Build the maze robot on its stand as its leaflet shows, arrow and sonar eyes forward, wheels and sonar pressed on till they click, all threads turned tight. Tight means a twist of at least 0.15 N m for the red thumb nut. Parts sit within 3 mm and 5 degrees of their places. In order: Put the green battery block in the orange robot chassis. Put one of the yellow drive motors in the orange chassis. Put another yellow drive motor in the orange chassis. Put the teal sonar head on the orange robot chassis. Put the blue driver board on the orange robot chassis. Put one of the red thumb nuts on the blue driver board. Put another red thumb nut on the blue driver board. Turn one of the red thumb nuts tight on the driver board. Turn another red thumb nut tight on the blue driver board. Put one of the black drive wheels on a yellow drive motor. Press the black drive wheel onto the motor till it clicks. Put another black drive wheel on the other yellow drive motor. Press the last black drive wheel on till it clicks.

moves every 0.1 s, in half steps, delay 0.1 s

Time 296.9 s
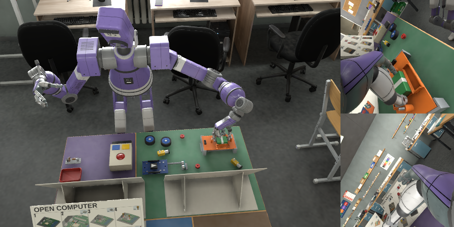C545 R357752539590497457458502409096t515488623i521606624m504606625r487607622e342819615 L564825532503594467600499508038t515489625i515418626m506455563r490457556e554785610

Li500498500r500501505
Lt501504500m500500506r500501505
Lt501504499m500500506r500501505
Lt501505499i500498499r500501504
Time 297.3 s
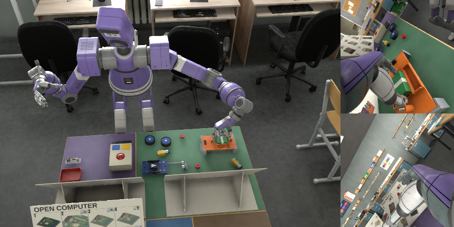C545 R357752539590497457458502409096t515488623i521606624m504606625r487607622e342819615 L564825532503594467600499508039t515490625i515416626m506456570r490459562e554785610

Lr500501503
L501490504m500500501
L500476508t500506500
L500462511
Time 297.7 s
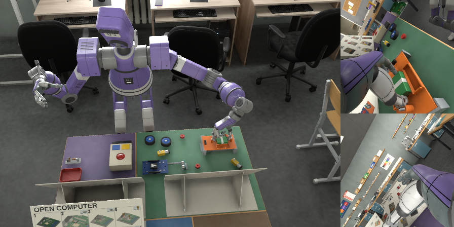C545 R357752539590497458458502409096t515488623i521606624m504606625r487607622e342819615 L564824532503594466600499508041t516491624i515415625m506456574r490460566e554784611

L496452513i500500501
L477448509499498501500t500498500
L459448504t500496500
L429456497497496500500i500501500
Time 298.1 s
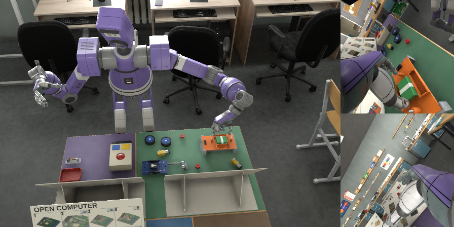C545 R357752539590497458458502409096t515488623i521606624m504606625r487607622e342819615 L561814534504594466600499509044t515494624i515414626m506456574r490460566e556782615

L407464492494494500500e499508527
L387478489493492499500
L380490488493492499500
L376496486492492500500
